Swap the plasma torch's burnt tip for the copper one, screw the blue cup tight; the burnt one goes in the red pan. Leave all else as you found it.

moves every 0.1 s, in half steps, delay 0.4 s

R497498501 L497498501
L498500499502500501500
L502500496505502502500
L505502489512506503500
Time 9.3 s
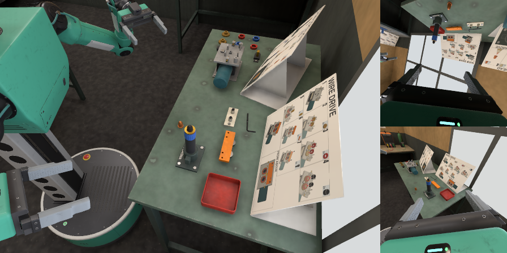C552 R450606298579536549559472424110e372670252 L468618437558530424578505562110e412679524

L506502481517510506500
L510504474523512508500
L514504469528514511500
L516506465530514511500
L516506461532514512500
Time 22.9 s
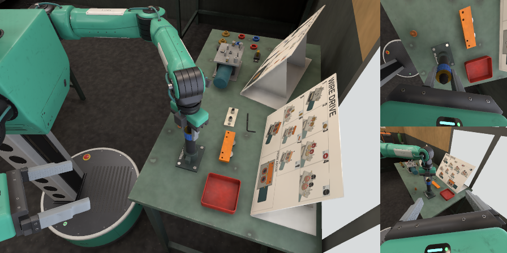C552 R450606298579536549559472424110e373669252 L501659363500600501577500436034e468612450

L497498503498390499500
L497498503498390499500e501510498
L497498503498390499500
L497498503498390499500
L497498501498390499500
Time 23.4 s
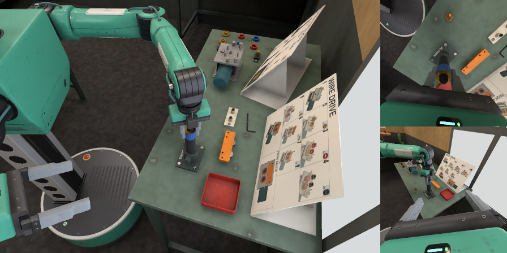C552 R450606298579536549559472424110e373669252 L501659363500600501594500534034e468612450

L497498503498390499500
L497498503498390499500
L497498503498390499500
L497498501498390499500
L497498501498390499500
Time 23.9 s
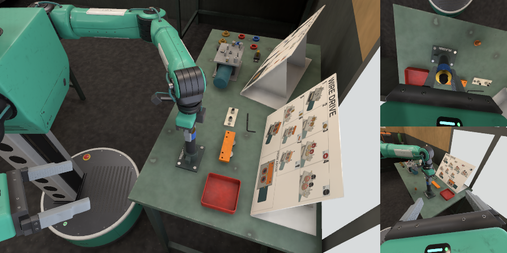C552 R450606298579536549559472424110e372670252 L501659363500600500519500598034e468613450

L497498501498390499500
L497498501498390499500
L497498501498392499500
L497498501498402499500e501510498
L497498501498440499500
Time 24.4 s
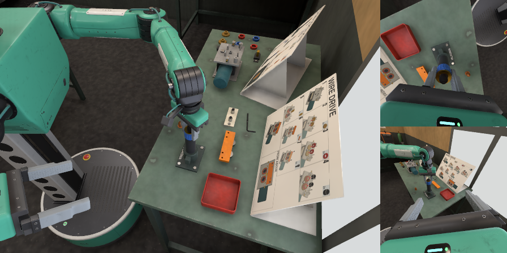C552 R450606298579536549559472424110e373669252 L501659363500600501425500566034e468613450

hold
hold
L497498501498500499510
L497498501498500499509
hold
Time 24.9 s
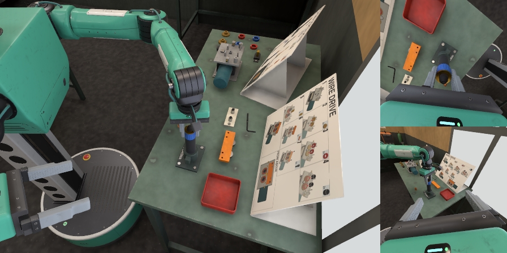C552 R450606298579536549559472424110e372669252 L501659363500600501400500494034e468614450

L498496504498528499500
L498496504500574500500
L498498504501602498500
L497498501501608498500
L499498502500608500500
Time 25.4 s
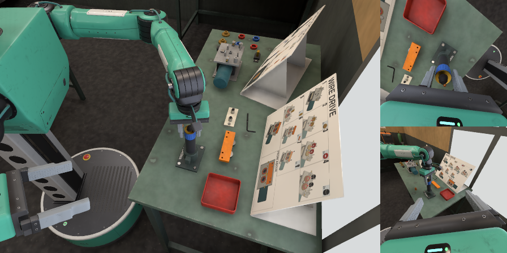C552 R450606298579536549559472424110e372670252 L501659363500600500400500497043e468614450

L499498502500610500500
L498498504501610498500
L497498503501610498500
L497498501500610500500
L497498501500610500500
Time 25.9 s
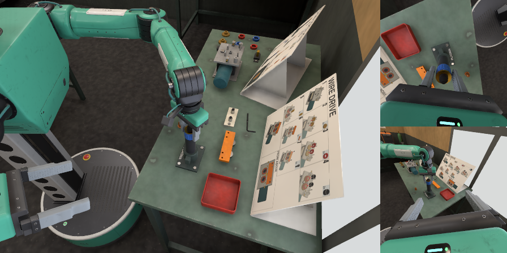C552 R450606298579536549559472424110e372669252 L501659363500600500439500579043e468613450

L497498501498608499500
L498498504498608499500
L498498504501610498500
L497498503501610498500
L497498501500610500500
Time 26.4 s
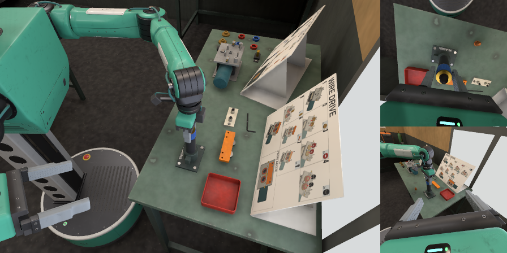C552 R450606298579536549559472424110e372669252 L501659363500600500537500593043e468612450

L499498502500610500500
L499498502501610498500
L497498503501610498500
L497498503500610500500
L498498504500608500500
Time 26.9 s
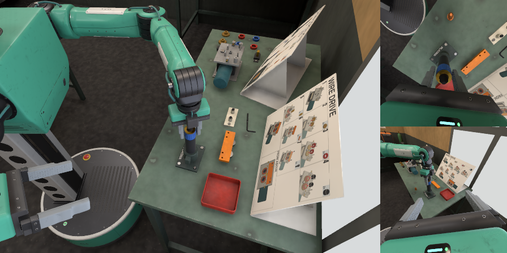C552 R450606298579536549559472424110e372669252 L501659363500600500599500515043e468612450

L499498502501608498500
L497498501501610498500e500508496
Re500500500 L497498501500610500500
L497498503500610500500
L498498504501610498500
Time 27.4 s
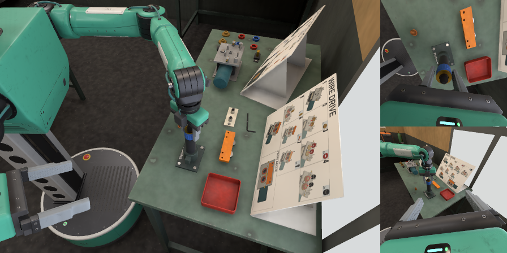C552 R450606298579536549559472424110e372669252 L501659363500600500564500423043e468611451

L499496502501608498500
L497498501502580501500
L497498501500536500500
L497498503500508500500
L498498504500500500460
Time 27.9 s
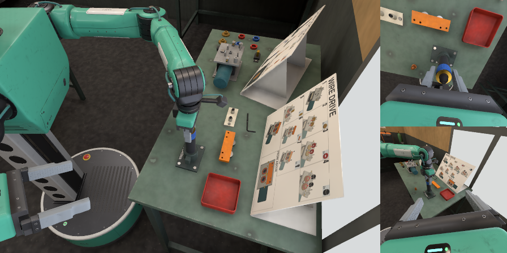C552 R450606298579536549559472424110e373669252 L501659363501600500467500406043e468612451

L499498502500500500460
L497498501500500500465
hold
hold
L497498501500472500500
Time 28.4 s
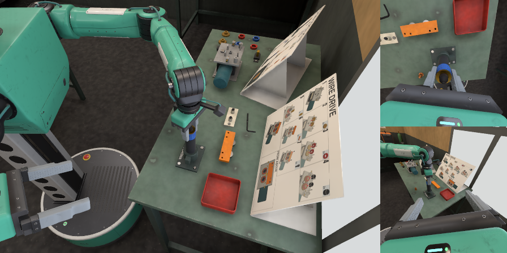C552 R450606298579536549559472424110e372669252 L501659363500600500443500418035e468612450

L497498501500426500500
L497498501500398500500
L497498501498392499500
L497498501498390499500
L497498501497390501500
L497498501497390501500
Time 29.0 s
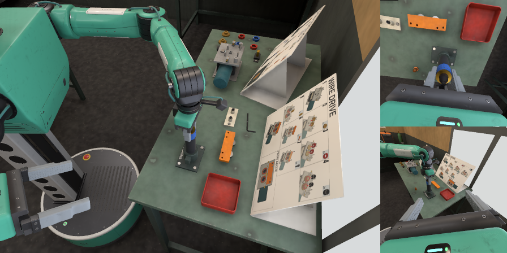C552 R450606298579536549559472424110e372670252 L501659363500600500476500403035e468612450

L497498501498390499500
L497498501498390499500
L497498503497390501500
L497498503497390501500
L497498503498390499500
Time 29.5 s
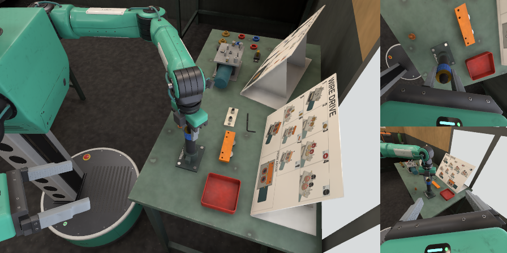C552 R450606298579536549559472424110e372670252 L501659363500600501571500429035e468612450

L497498503498392499500
L497498503498392499500
L497498503498390499500
L497498503498390499500
L497498503498390499500
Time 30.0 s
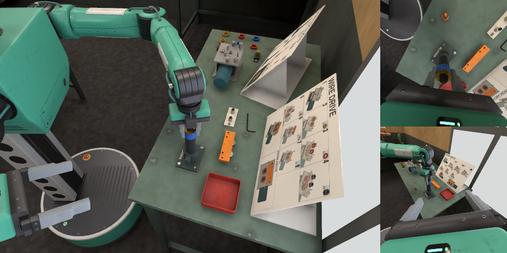C552 R450606298579536549559472424110e372669252 L501659363500600501597500525035e468612450

L497498503498390499500
L497496503498390499500
L497496503498390499500e500510500
L497496503498390499500
L497496501498390499500
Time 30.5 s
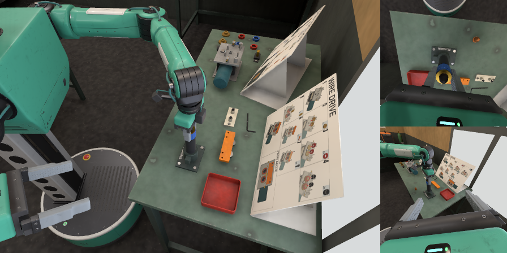C552 R450606298579536549559472424110e372669252 L501659363500600501529499596035e468612450

L497494501498390499500
L497494501498390499500
L497494501498390499500
L497494501498392499500
L497494501498420499500
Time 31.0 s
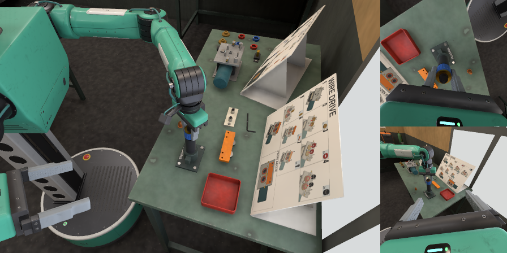C552 R450606298579536549559472424110e372670253 L501659363500600500432499573035e468613450

L497494501498462499500
hold
hold
L497498503500500500500
hold
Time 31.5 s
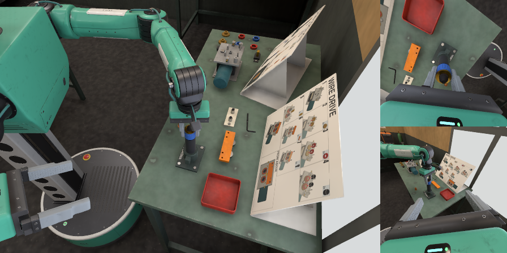C552 R450606298579536549559472424110e372670253 L501659363500600500400500495035e468614450

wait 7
L497498503500500500510
L497498503500500500508
L499498502
hold
L499498502498514499500
L497496503499556497500
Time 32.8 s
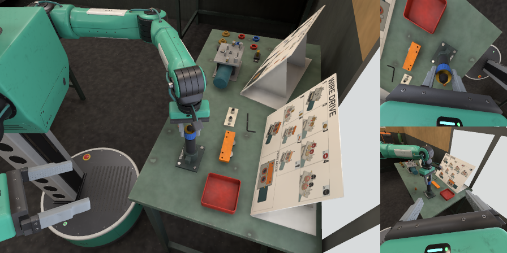C552 R450606298579536549559472424110e372670253 L501659363500600500400500494045e468614450

L497494503501592498500
L497494501501608498500
L499498502500610500500
L498500504500610500500
L498498504501610498500
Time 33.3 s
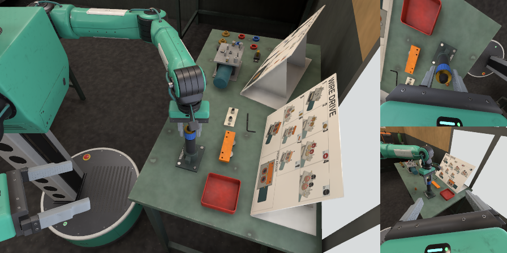C552 R450606298579536549559472424110e372670253 L501659363500600500401500512043e468613450

L497498501501610498500
L497498501500608500500
L497498501500608500500
L498498504500610500500
L498498504500610500500
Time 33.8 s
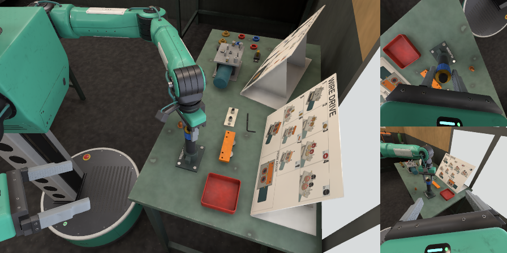C552 R450606298579536549559472424110e372670253 L501658363500600500459500591043e468612450

L499498502499610497500
L497498501499610497500
L497498503500610500500
L497498503500610500500
L499498502501610498500
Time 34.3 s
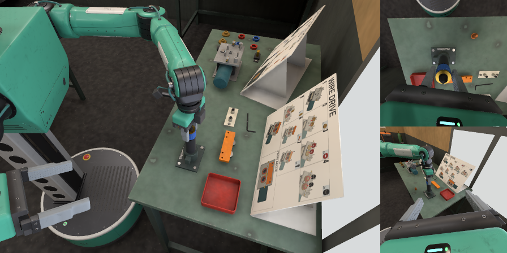C552 R450606298579536549559472424110e372670253 L501658363500600500557500582043e468611450

L499498502501610498500
L497498501500608500500
L497500503500608500500
L498500504501610498500
L499498502501610498500
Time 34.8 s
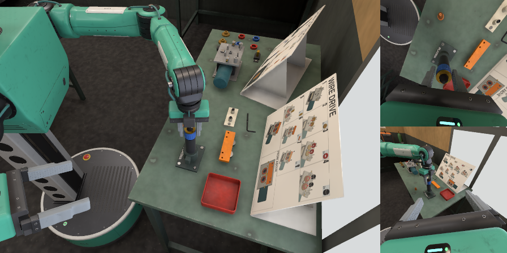C552 R450606298579536549559472424110e372670253 L501658363500600500600500492043e468611451

L497498501500610500500
L497498501500610500500
L498498504501610498500
L498498504501610498500
L497498501500596500500
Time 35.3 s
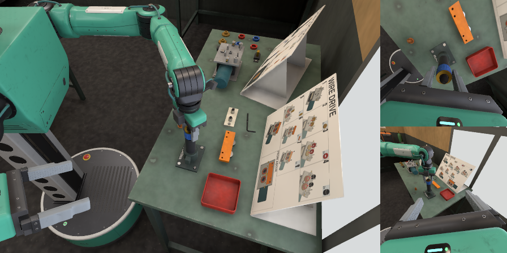C552 R450606298579536549559472424110e372670253 L501659363501600500545500411043e468610451

L497498501500554500500
hold
L497498503500502500500
L497498503500500500460
L499498502500500500460
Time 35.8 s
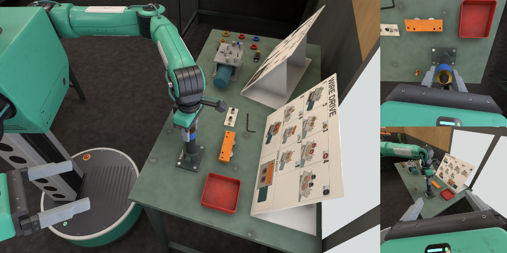C552 R450606298579536549559472424110e372670253 L501659363500600500449500414043e468610451

L499498502500500500460
L499498502500500500490
L499498502500486500490
L499498502500444500490e499510497
R501500503 L499498502500406500500
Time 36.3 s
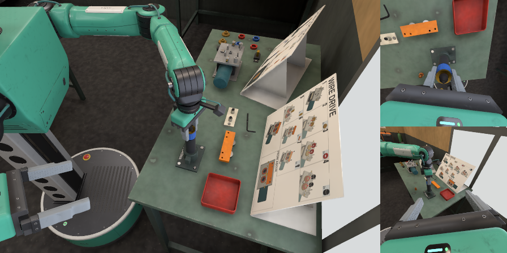C552 R450606298579536549559472424110e372670253 L501659363500600500443500418035e468610451

R510506502501502503500 L499498502500392500500
R525516503504504506500 L499498502498390499500
R545528503507506508500 L499498502497390501500
R563540502510508511500 L498498504497390501500
R578550503510510516500 L498498504497390501500
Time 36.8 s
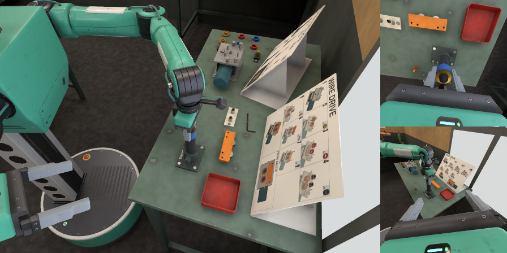C552 R450606298579536549559472424110e372670253 L501659363500600500477500403035e468611450

R586554504511512518495 L498498504497390501500
R585554506512516521500 L498498504498390499500
R581554506513520524496 L498498504498390499500
R574550507513522526500 L498498504498390499500
R565544508511522525496 L498498504498390499500
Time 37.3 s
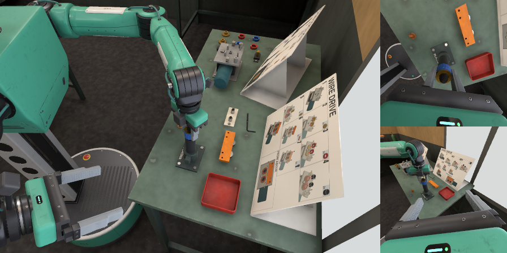C552 R465615298578540548557484419110e372668252 L501659363500600501572500430034e468611450

R554536507508524526500 L498498504498390499500
R541530506506526525497 L496498505498390499500
R530524507504526526500 L496498505496390498500
R519520506502528525496 L496498505498392499500
R511514505497528525500 L496498505498392499500
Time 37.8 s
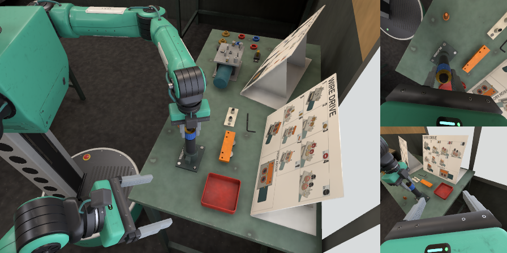C552 R486629299575552540544506410097e378657246 L501659363500600501596500526034e468611450

R505512502494526523497 L497498503498390499500
R502510501492526523500 L497498503498390499500
R500508500490526522496 L497496503498390499500
R502508496488526521500 L495496502498390499500
R502508495486526520500 L495496502498390499500e502512496
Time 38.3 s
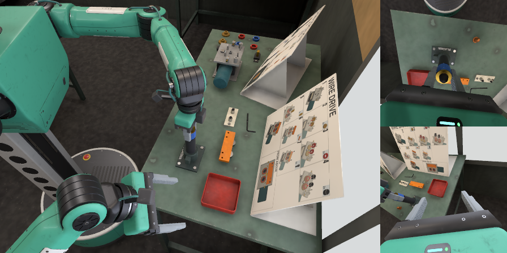C552 R495636301568569524518517403090e391647244 L501658363500600501527500596034e468611450

R501508494486522520500 L495496502498390499500
R501508494488518517497e541484512 L497494503498390499500
R500506496491512511500e523478502 L497494501498392499500
R499500497495508506500 L497494501498404499500
R500498500 L497496501500446500500
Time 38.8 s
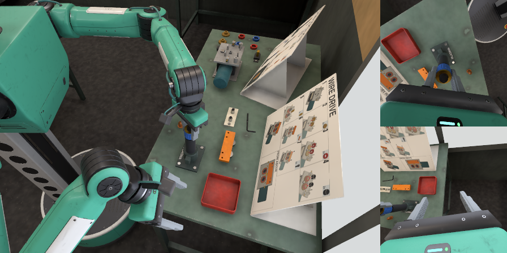C552 R497640299556583501491508401083e406645249 L501658363500600500431500572034e468612450

L497500501500482500500
hold
hold
hold
hold
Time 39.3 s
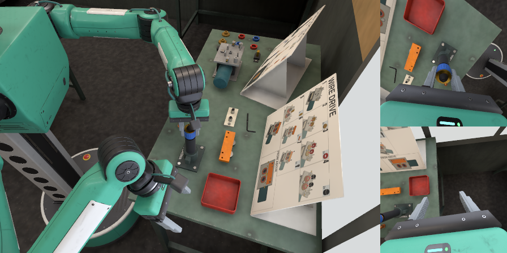C552 R497641298547588490480500402080e412642251 L501658363500600500400500496034e468613450

R495496502
R494496504
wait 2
L497494501
R498496504 L497488501
R499494513500498500500e506492501 L497478503
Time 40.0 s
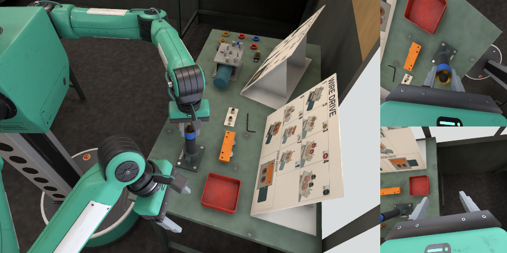C552 R497641298547588490480500402080e412642251 L501658363500600500400500494034e468613450

R499492526498496499500e513484501 L498468504
R502488549498492499500e523478504 L498456504
R503486572500488500500e536474512 L499446506
R504482588500484500500e549472522 L502440519499500497500
R506480597501482498500e555478529 L505442533499500493500
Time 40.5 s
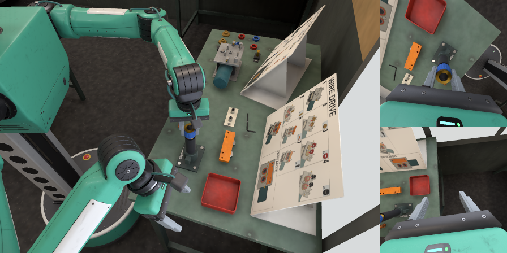C552 R497641299547588491481500402080e413641251 L501656363500600500400500494034e468612450

R506480604501482498500e558476533 L512450556499500488500
R506482604501482498500e561476541 L517460574498500486500
R506484604500482500500e562490548 L519470588497500483500
R506490604500482500500e559482549 L522478596498500481500
R506496604500482500500e554476546 L523486599498500481500
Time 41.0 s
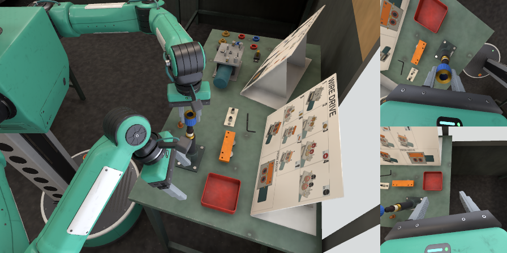C552 R498638318549587496492499400080e423634255 L502642367503600500400503494034e468605453

R505498601501482498500e550488549 L522488600498500481500
R502506591501482498500 L522490600498500481500
R502510578500486500500 L522494600498500481500
R501510555502490501500 L523494599500500480500
R500506533503494499500 L525494599498500479500
